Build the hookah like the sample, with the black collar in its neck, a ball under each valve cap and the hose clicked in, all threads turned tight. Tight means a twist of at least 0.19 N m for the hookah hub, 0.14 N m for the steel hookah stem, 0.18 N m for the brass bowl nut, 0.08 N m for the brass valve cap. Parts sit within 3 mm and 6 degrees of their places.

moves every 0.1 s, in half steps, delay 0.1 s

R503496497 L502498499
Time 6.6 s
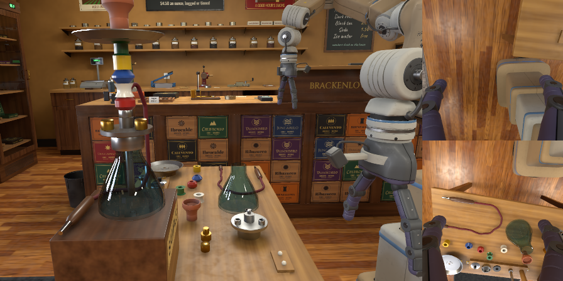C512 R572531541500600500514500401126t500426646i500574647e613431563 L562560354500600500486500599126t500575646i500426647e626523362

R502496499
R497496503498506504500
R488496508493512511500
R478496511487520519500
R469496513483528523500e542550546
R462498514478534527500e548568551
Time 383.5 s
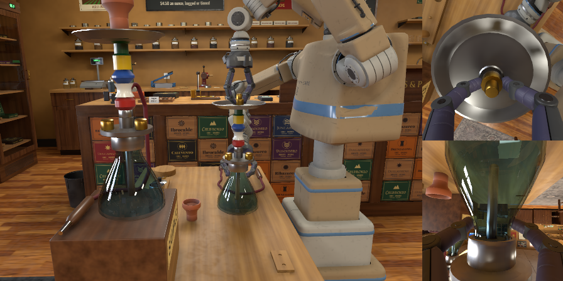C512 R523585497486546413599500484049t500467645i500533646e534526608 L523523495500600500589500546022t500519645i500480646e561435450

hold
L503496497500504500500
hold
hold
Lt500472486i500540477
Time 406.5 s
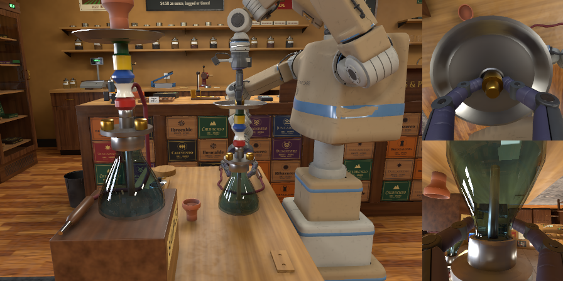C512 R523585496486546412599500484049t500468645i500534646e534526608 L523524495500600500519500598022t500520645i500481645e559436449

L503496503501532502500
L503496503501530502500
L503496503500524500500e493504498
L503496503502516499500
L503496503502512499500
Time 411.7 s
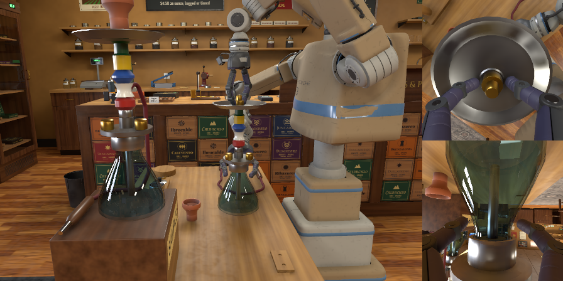C512 R523585497485546413599500484068t500457646i500542646e534527608 L523524495500600500565500576036t500526646i500474646e559436450

hold
hold
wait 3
R500498497
hold
hold
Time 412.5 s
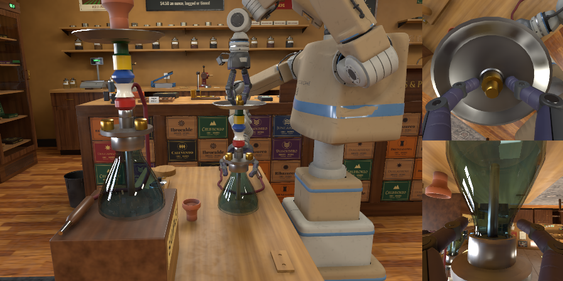C512 R523584496485546413599500484068t500457646i500542646e534526608 L523524495500600500565500576036t500526646i500474646e559436450

hold
R508492525 L503472500t500510500i500490500
R510488549 L499446498502494499500t500517500i500484500e510494497
R512488558 L481440490507474496500i500485500e496502483
R512490548 L455456478516452491500
R506494526 L432488466521434487500
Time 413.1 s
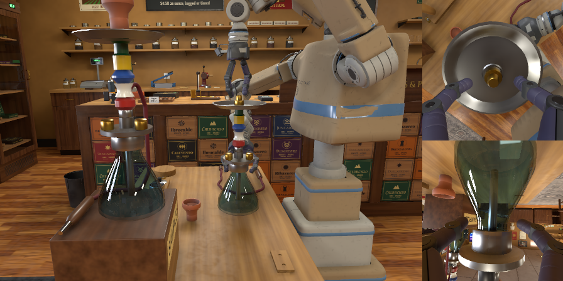C512 R525583504485546413599500483068t500457646i500542646e536524616 L521515494501600502559498581062t500541646i500462646e560435448

R502496509 L420514458524424485500
L418540457524420485500
L421556460524418485500
L433572465521420482500
L443584467522420479500
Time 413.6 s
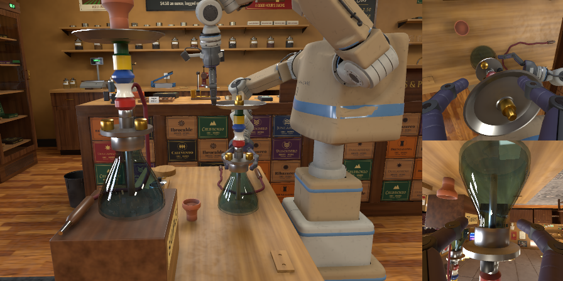C512 R525582508485546413599500484068t500457646i500542646e538523619 L499523485505596527488473596069t500543646i500458646e544451430

L454596468520420478500
L464604470519420476500
L472614474518420472500
L481616477518424472500
L485622476517422470500
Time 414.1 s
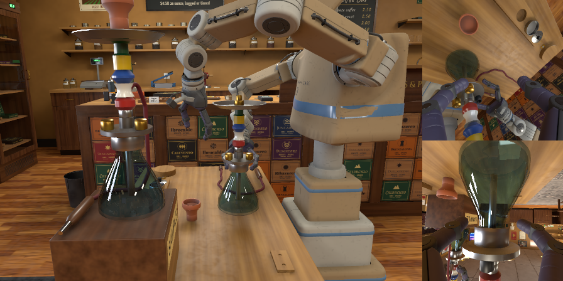C512 R525582508485546413599500484068t500457646i500542646e538523619 L488550478501589546423471557069t500543646i500458646e536477414

L491620477515424469500
L495616478517426467500
L497608481515432469500
L500586484512446477500
L501556489508462485500e506542492
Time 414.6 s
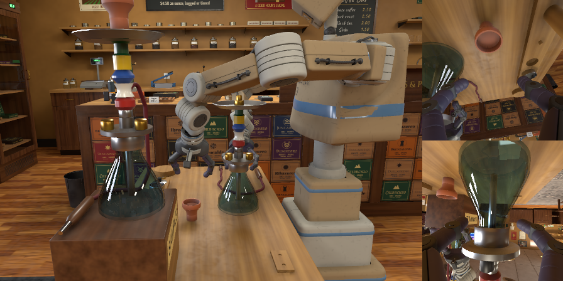C512 R525582508485546413599500484068t500457646i500542646e538523619 L486578472494583555400492500069t500543646i500458646e536498407

L500526494503480492500
L502506499
hold
hold
hold
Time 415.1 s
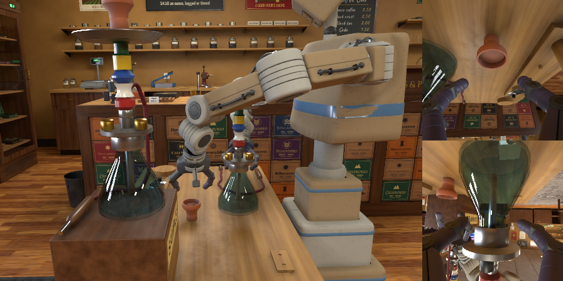C512 R525582508486546413599500484068t500457646i500542646e538523619 L485586471490582557402500483069t500543646i500458646e537503406

hold
L503496503
L501494504
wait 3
L502522506500498500500
L503546510
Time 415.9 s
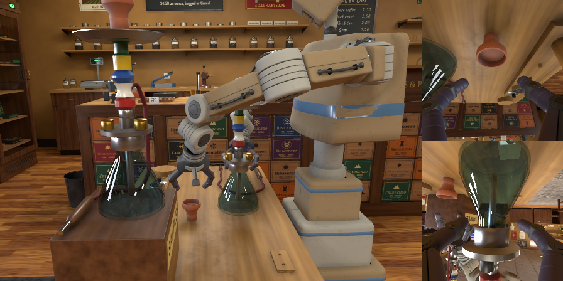C512 R525582508486546413599500484068t500457646i500542646e538523619 L485585471490582557402500483069t500543646i500458646e537504407

L502558512
L500554513
L501546510
L501530507
L501512504
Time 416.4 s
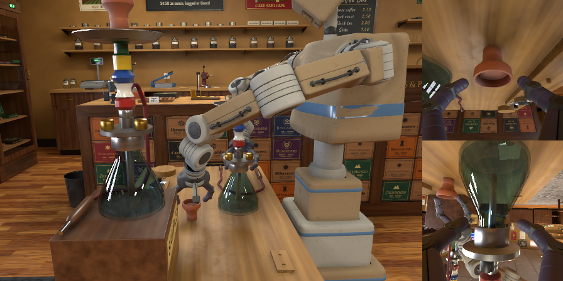C512 R525582508486546413599500484068t500457646i500542646e538523619 L485599474490582556402501482069t500543646i500458646e535512412

L503504503
hold
hold
Lt500494500i500506500
Lt500488500i500512500
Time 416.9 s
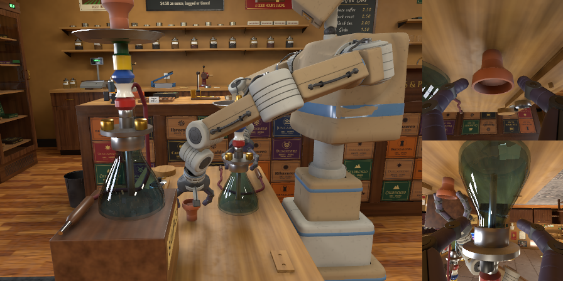C512 R525582508485546413599500484068t500457646i500542646e538523619 L485601475490582556402500482067t500542646i500458646e535513412

Lt500488500i500512500
Lt500496500i500506500
L503496500t500486496i500523494
Lt500471490i500543483
Lt500462484i500553472
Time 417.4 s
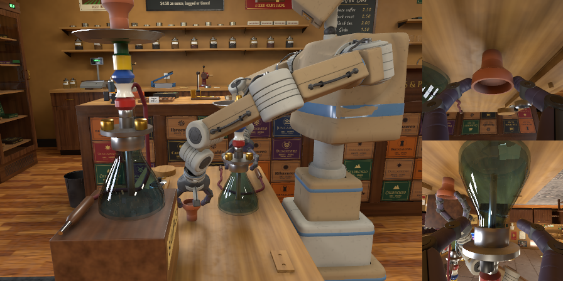C512 R525582508486546413599500484068t500457646i500542646e538523619 L485601475490582556402500482051t500534645i500466646e535513412

Li500552473
L503492500t500461484i500554472
L504466499t500462484i500554471
L503434497501502502500
L505400493501506502500
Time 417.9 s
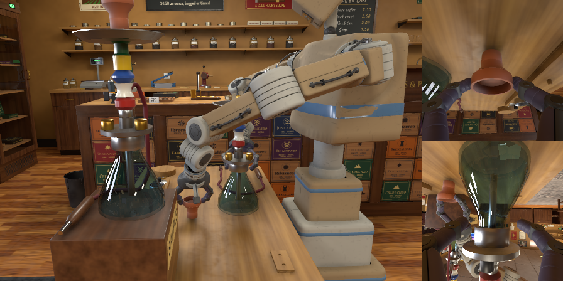C512 R525582508486546413599500484068t500457646i500542646e538523619 L485597474489582557402500482050t500533645i500466646e536511411

L508378488500510500500
L510364487500512500500
L511362485500514500500
L512360487500514500500
L514360488500514500500e511418501
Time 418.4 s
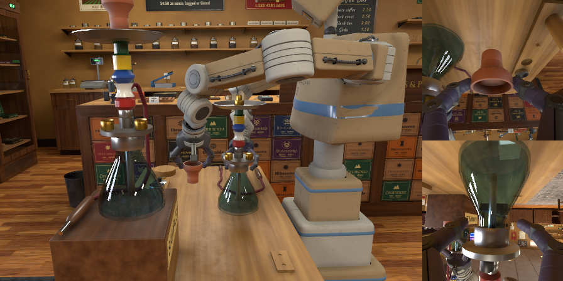C512 R525582508486546413599500484068t500457646i500542646e538523619 L487561471494582557400498492050t500532645i500466646e539490403

L518362493499516498500e511414509
L519358494497518500500
L525358502498522501500
L533364511498526501500
L546370524498528501500
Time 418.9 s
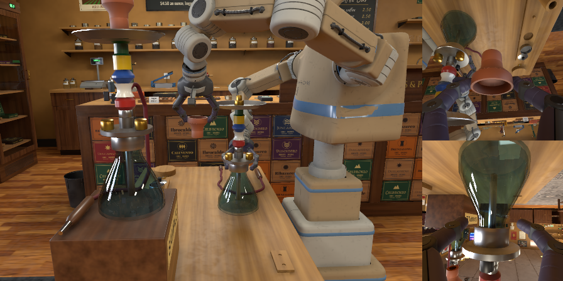C512 R525582508486546413599500484068t500457646i500542646e538523619 L493527470503582557400497509050t500532645i500466646e543469406

L561380540498532501500
L578402557499534498500
L591420573500536497500
L596442579500534494500
L590460575500532494500
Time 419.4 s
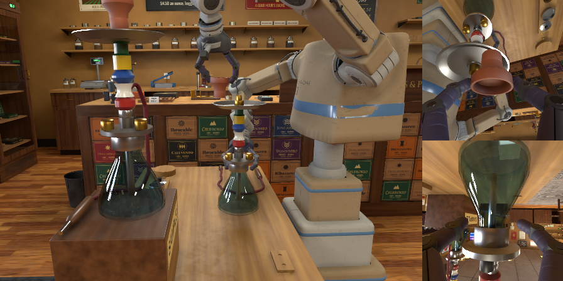C512 R525582508486546413599500484068t500457646i500542646e538523619 L512504484519583553407498536050t500532645i500466646e547455415

L573480561502526496500
L548496541503518497500
L525502520
L511500507
hold
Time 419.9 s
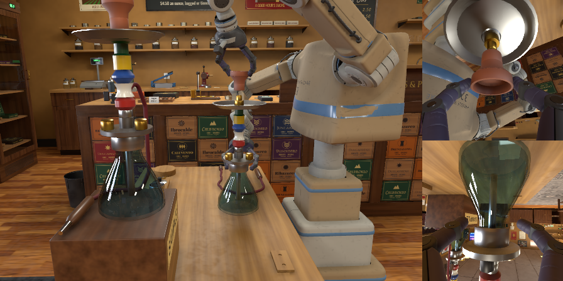C512 R525582508486546413599500484068t500457646i500542646e538523619 L523502493527582550413499549050t500532645i500466646e546454418

hold
hold
hold
L504500499
hold
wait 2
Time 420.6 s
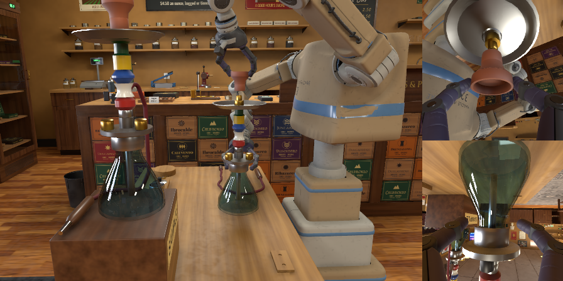C512 R525582508485546413599500484068t500457646i500542646e538523619 L523502493527582551413499549050t500532645i500466646e545455418

L501502502499500498500
L498506501
L498512501
L501514502
L503512500
L504510499
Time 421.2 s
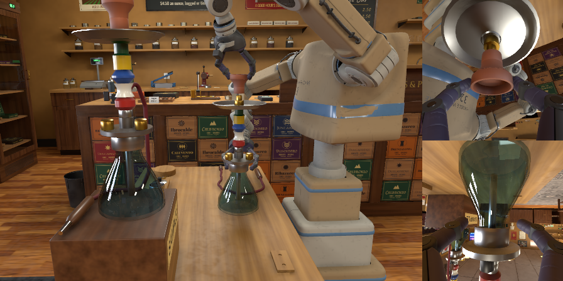C512 R525582508486546413599500484068t500457646i500542646e538523619 L522505494528582550413500549050t500532645i500466646e544456418

L504510499
L503510500
hold
hold
hold
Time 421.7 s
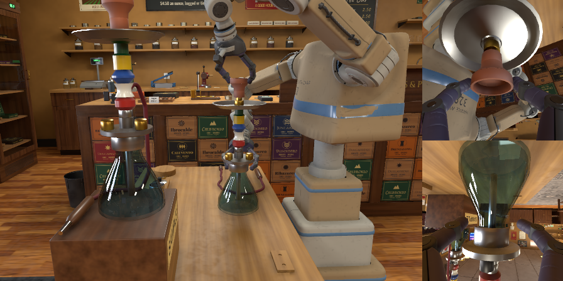C512 R525582508485546413599500484068t500457646i500542646e538523619 L523507494528582550413500549050t500532645i500466646e543458417

L503506500
L503514500
L504518499
L503516497
L502514499
L503512500
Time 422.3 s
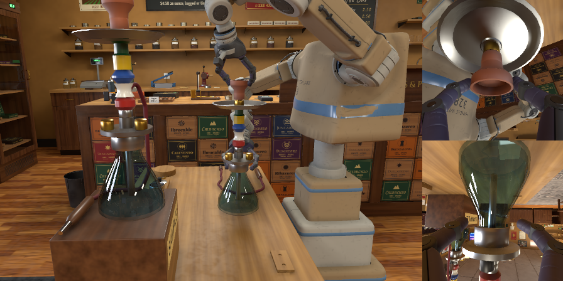C512 R525582508485546413599500484068t500457646i500542646e538523619 L523510494528582550413500549049t500532645i500466646e543460417

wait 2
L503504497t500471491i500544482
L502502496t500490498i500517497
Lt500501500i500499500
L503502497t500503500i500497500
Lt500504500i500496500
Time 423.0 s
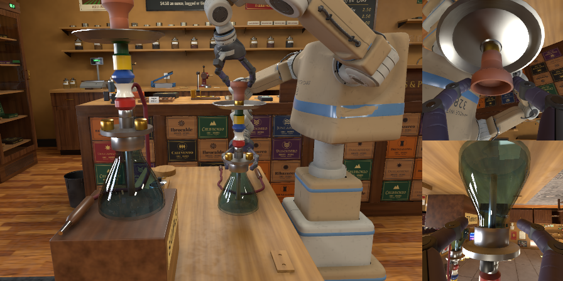C512 R525582508486546413599500484068t500457646i500542646e538523619 L522510494528582550413500549055t500535645i500464646e543460417

Lt500508500i500493500
Lt500508501
Lt500505501i500497500
R498498501500502500500t500499500i500501500 L503492500
R478502511503508497500 L500474494t500499500
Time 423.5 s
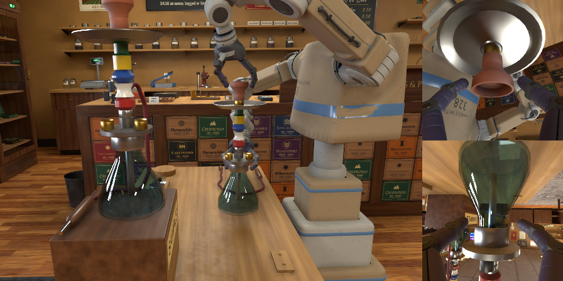C512 R525582508485546413599500483068t500457646i500542646e538523619 L522510493528582550413500549069t500543646i500458646e543460417

R452506520506516495500 L498454486
R422508532509524492500 L507444471
R402510539509532489500e490480498 L524450454501500502500
R390510541511538491500e487480490 L549476434
R386512539512540490500 L570504422e550518413
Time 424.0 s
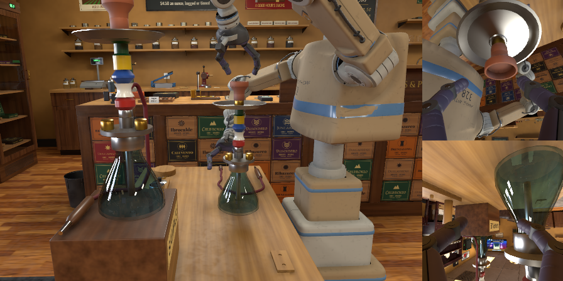C512 R504585517470554421592495461069t500457646i500543646e536519619 L526500484527582551413499548068t500542646i500458646e550455410

R385510535513542491500 L577524421e550530413
R385510535513542491500 L572530431499502498500
R384510536515544493500 L557526449497502497500
R384512536515544493500 L542520467
R389510534515542495500 L524510485
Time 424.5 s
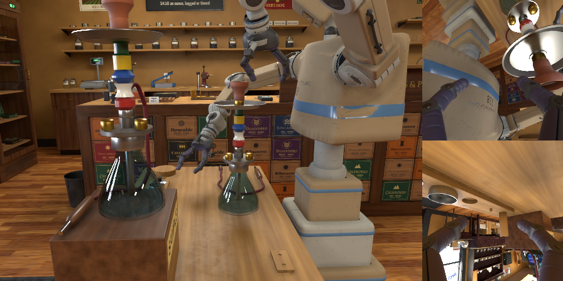C512 R473589526449565444571495430070t500457646i500543646e531517611 L542506468528582550413500549068t500542646i500458646e561462392

R397508530515540495500
R420504523512534498500e480494436
R448502516509522498500
R475500508506512500500
hold
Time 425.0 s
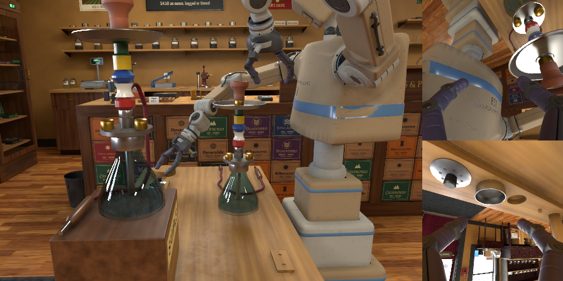C512 R454591532440571463552499414070t500457646i500543646e527516599 L543507468528582550413500549068t500542646i500458646e562463391

R503498503
hold
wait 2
L503496503
R503496503
hold
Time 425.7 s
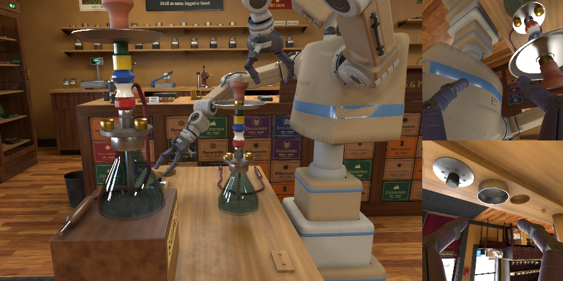C512 R454591532439570464551500414070t500457646i500543646e527516598 L543507468528582550413500549068t500542646i500458646e562463392

hold
hold
R497520497
R491544492
R487556490 L501498502
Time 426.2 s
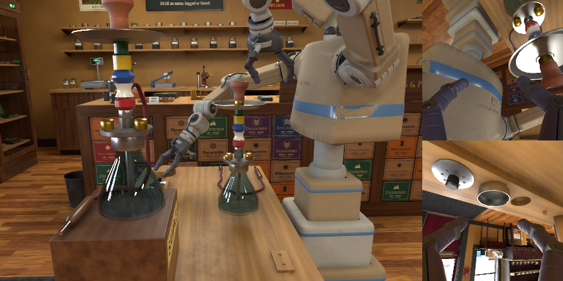C512 R453596531439571464551500414070t500457646i500543646e527519595 L543507468528582550413500549068t500542646i500458646e562463392

R487552490500500500500
R490542495
R495528497
R499514498
hold
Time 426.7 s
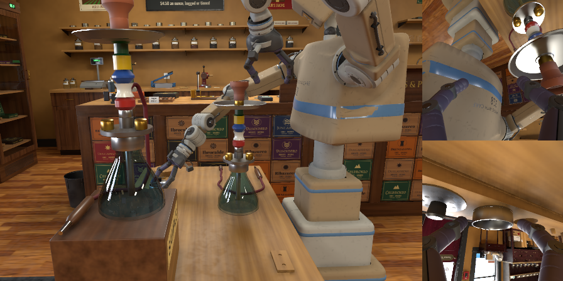C512 R450606529439571464551500414070t500457646i500543646e529526586 L543507468528582550413500549068t500542646i500458646e562463392

hold
R503496503
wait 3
R503494503
hold
hold
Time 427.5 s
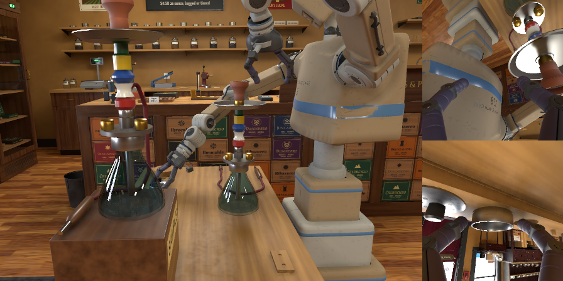C512 R449606529439571464551500414070t500457646i500543646e529526586 L543507468528582550413500549068t500542646i500458646e562463392

hold
Rt500512500i500488500
hold
Rt500512500i500488500
Rt500502500i500496500
Rt500507498i500487497
Rt500514496i500477494
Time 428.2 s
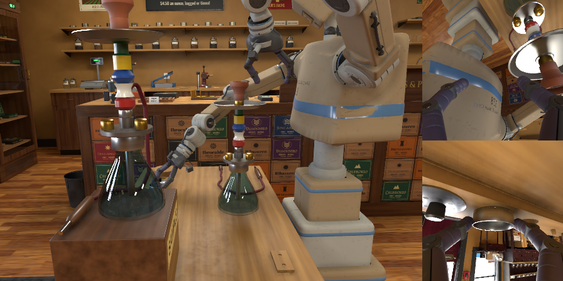C512 R449606529439571464551500414053t500465646i500535647e529526586 L543507468528582550413500549068t500542646i500458646e562463392

Rt500516496i500475493
R504496502t500518495i500474493
R504482502t500518496
R504458502500498500500
R509430498500486500500
R518404493500470500500
